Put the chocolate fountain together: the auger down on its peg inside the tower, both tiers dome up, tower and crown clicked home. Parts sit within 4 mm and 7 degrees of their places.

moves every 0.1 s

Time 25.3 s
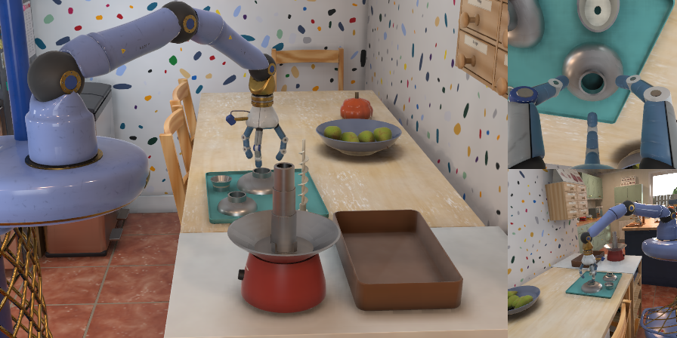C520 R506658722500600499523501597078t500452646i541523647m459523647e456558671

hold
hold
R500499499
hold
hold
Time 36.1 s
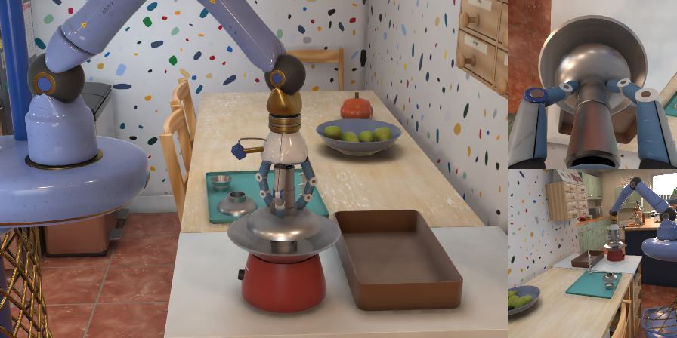C520 R514630570500600500523500597049t500468646i529517647m473516647e457516597

R500482500t500499500i501500500m499501500
R499468500t500498500i501500500m499501500
R500457500t500497500i502501500m498501500
R500450500t500492500i507504500m492504500e482484509
R499449502t500490500i509505500m490505500
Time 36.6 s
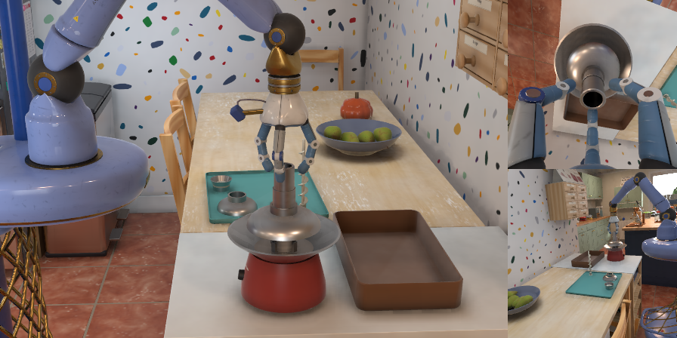C520 R514610570500600499523500597060t500461646i534519647m468519647e450509600

R498459510500500498500t500492500
R496474519500501494500
R492488533499502489500t500498500
R489499546499502484500
R488504552499502482500
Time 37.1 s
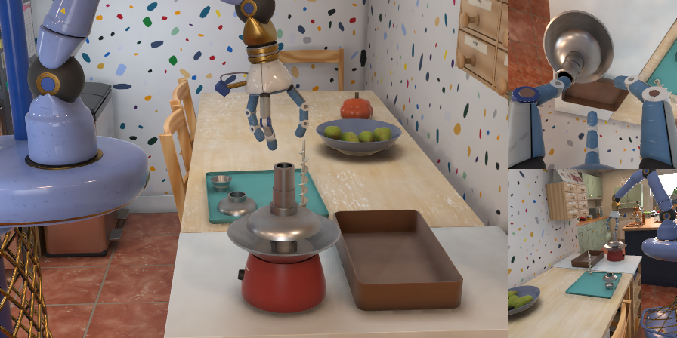C520 R510601586520598498526497597073t500455646i539522647m462522647e433499607

R489507552499501482500
R492512552501501486500
R495515552504501490500
R498519551506501493500
R498522550507501494500
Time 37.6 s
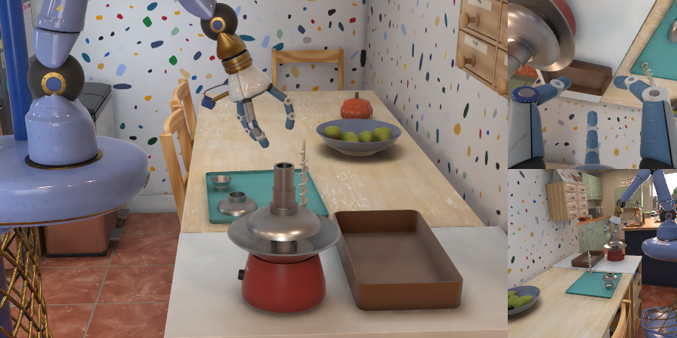C520 R508609614540592501527487595073t500455646i539522647m462522647e423496613

R496525550506500496500
R493527549506500499500
R489528546506500502500
R486528544505500505500
R484529545505500507500
